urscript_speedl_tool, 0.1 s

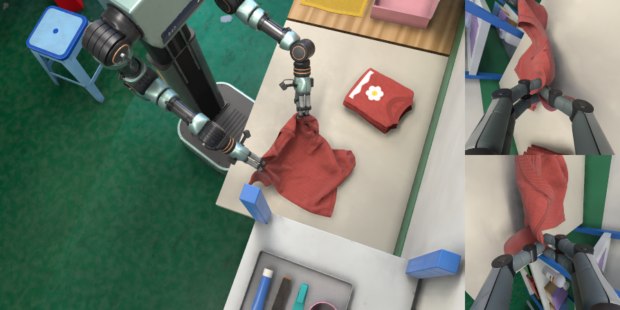R -154 1540 433, 60 74 -30, 64 -67 -38, 0, tips 0 -4 142, 12 7 144, -12 7 145. L 2 1539 626, -7 69 -72, -33 67 67, 0, tips 0 4 142, 12 -8 145, -12 -6 144. Base. Camera 1695, -15 94 30, 99 16 0

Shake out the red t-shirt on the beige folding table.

speedl(in_tool([0.022, -0.139, 0.001, 0.00, 0.00, 0.00]), a=5) # right
rq_move(255) # right
set_thumb([0.000, 0.000, 0.000]) # right
set_index([0.000, 0.000, 0.000]) # right
set_middle([0.000, 0.000, 0.000]) # right
speedl(in_tool([0.040, 0.138, 0.022, 0.02, -0.05, -0.05]), a=5) # left
rq_move(254) # left
set_thumb([0.000, 0.000, 0.000]) # left
set_index([0.000, 0.000, 0.000]) # left
set_middle([0.000, 0.000, 0.000]) # left
set_base([0.000, 0.000, 0.00])
